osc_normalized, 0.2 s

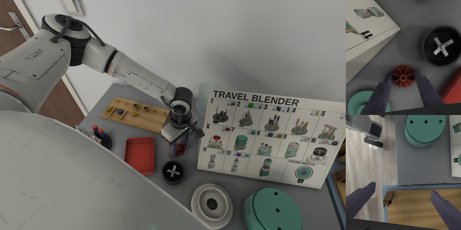R 371 -318 963, 0 0 -100, 98 18 0, 128. L 415 224 775, -1 0 -100, -99 16 1, 51. Base. Head 36 49. Camera 133 46 1358, 53 39 -75, 59 -81 0

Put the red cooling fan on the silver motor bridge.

[0.000, 0.000, 0.000, 0.000, 0.000, 0.000, -1.00, -0.026, 0.035, 0.132, 0.000, -0.001, 0.029, 0.36, 0.000, 0.000, 0.000, 0.000, 0.000]
